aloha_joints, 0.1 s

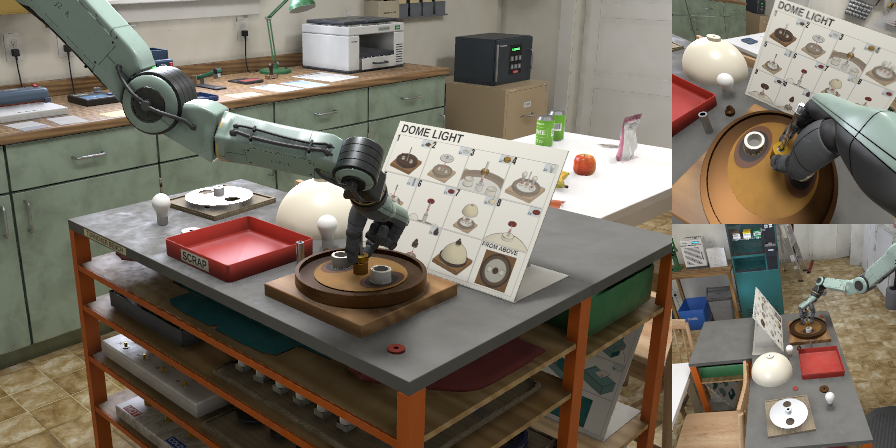R joints 31 35 45 42 -78 -60, 655 -158 89, -16 30 -94, 88 48 0, 12, tips 20 34 149, 21 76 150, 8 54 75, -13 51 68. Torso joints 836. Base. Camera 147 -1456 606, 32 90 -31, 94 -34 -1
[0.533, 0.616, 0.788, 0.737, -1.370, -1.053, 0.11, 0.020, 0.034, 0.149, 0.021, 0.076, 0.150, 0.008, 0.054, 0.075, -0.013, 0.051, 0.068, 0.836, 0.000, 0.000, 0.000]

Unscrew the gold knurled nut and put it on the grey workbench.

[0.533, 0.624, 0.778, 0.737, -1.380, -1.066, 0.11, 0.020, 0.033, 0.148, 0.021, 0.077, 0.150, 0.008, 0.054, 0.075, -0.013, 0.050, 0.068, 0.836, 0.000, 0.000, 0.000]
